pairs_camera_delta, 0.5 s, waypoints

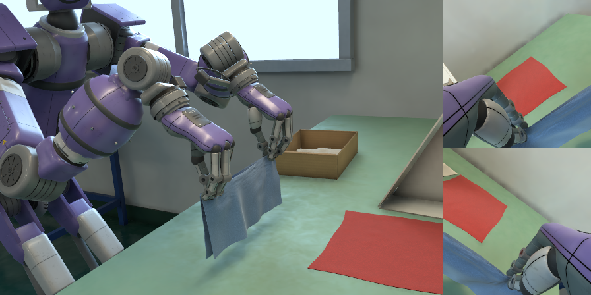R -12 67 784, 7 96 26, 85 8 -52, 0, tips 14 39 124, 22 50 125, 2 48 125, -13 47 122. L 96 11 951, 8 96 26, -85 -8 52, 0, tips 15 -38 125, 22 -50 126, 4 -49 125, -13 -47 122. Base. Camera 1228, -8 -96 -27

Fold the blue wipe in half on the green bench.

R: position x=+22 y=-5 z=+11 rotation rx=+0.1 ry=-0.3 rz=-0.1 thumb thumb_x=+5 thumb_y=+36 thumb_z=-18 index index_x=-4 index_y=-22 index_z=-11 middle middle_x=+3 middle_y=-10 middle_z=-5 ring ring_x=+0 ring_y=+1 ring_z=+0 | L: position x=+21 y=-6 z=+13 rotation rx=-0.1 ry=-0.5 rz=-0.1 thumb thumb_x=+5 thumb_y=-36 thumb_z=-18 index index_x=-4 index_y=+22 index_z=-11 middle middle_x=+1 middle_y=+9 middle_z=-5 ring ring_x=+0 ring_y=+0 ring_z=+0 | base forward=+0 left=+0 turn_left=+0.0
